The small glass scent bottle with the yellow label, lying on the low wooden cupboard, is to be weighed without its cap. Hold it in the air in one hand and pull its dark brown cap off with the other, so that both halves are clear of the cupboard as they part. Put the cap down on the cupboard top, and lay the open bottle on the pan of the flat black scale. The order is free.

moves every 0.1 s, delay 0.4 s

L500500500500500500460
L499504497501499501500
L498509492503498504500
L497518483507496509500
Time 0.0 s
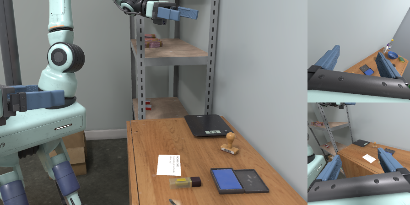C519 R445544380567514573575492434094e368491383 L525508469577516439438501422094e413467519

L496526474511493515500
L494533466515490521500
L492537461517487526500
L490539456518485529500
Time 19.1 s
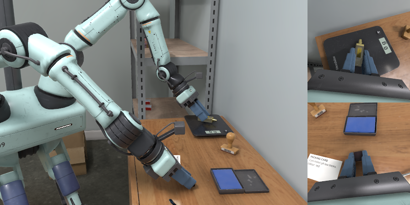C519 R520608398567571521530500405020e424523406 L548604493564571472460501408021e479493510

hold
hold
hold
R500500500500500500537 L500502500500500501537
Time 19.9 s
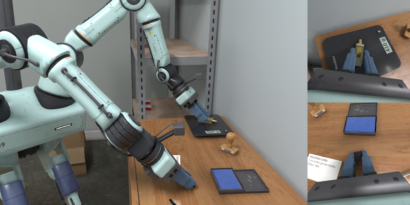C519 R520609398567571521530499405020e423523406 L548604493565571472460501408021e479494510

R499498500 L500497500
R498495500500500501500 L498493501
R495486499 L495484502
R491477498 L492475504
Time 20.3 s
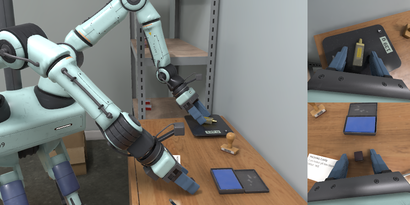C519 R520609398567571521530499405057e423523406 L548605493564571472460500408058e479494510

R487467496 L488467506
R483462495 L484461507
R483462495 L483462507
R483466495 L484466506
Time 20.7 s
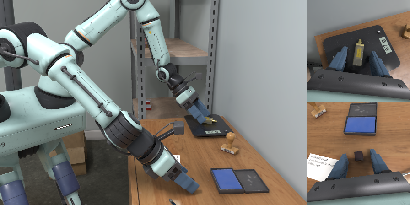C519 R520607398567571521530500405057e423522406 L547603493564571472460500408058e478493510

R487473496 L488474505
R491481498 L491481504
R495488499 L495488502
hold
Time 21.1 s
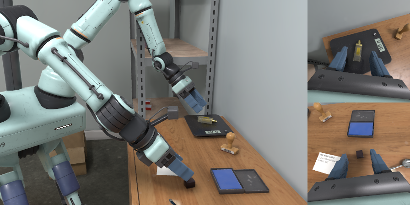C519 R516597396567571521530500405057e419512406 L543592495564571472460500408058e470485512

hold
hold
hold
hold
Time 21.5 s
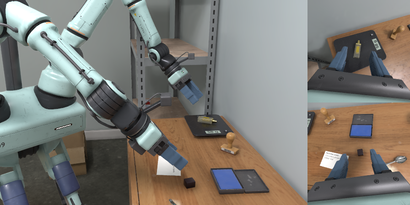C519 R512590395567571521530500405057e415506406 L540585496564571472460500408058e463479512

hold
hold
hold
hold
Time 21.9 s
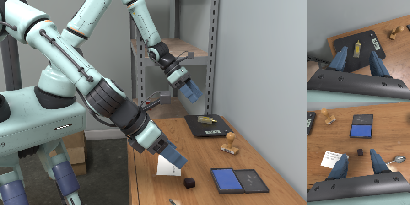C519 R512589395567572521530500405057e415505406 L540585496564571472460500408058e462479512

hold
hold
hold
hold
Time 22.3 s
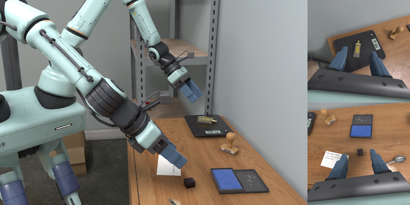C519 R512589395567572521530500405057e415505406 L540585496564571472460500408058e462479512

done
